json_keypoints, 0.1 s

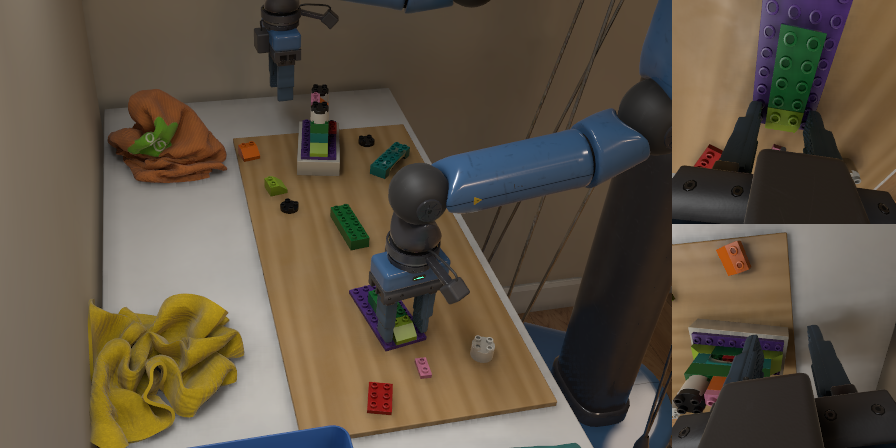R 478 -328 118, 0 0 -100, 9 -100 0, 46. L 401 230 36, 0 0 -100, -98 -18 0, 44. Base. Camera 693 990 825, -19 -77 -61, -98 22 4
{"right": {"points": [478.3, -328.0, 238.4, 475.2, -295.9, 118.3, 481.3, -361.1, 118.6]}, "left": {"points": [400.5, 230.1, 155.9, 369.5, 224.3, 35.9, 432.0, 235.5, 36.0]}, "base": [0.0, 0.0, 0.000]}

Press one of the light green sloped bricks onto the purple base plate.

{"right": {"points": [478.2, -328.0, 238.4, 475.1, -295.9, 118.2, 481.2, -361.1, 118.5]}, "left": {"points": [400.7, 230.3, 156.1, 369.6, 224.3, 36.0, 432.2, 235.6, 36.1]}, "base": [-0.2, 0.0, 0.000]}
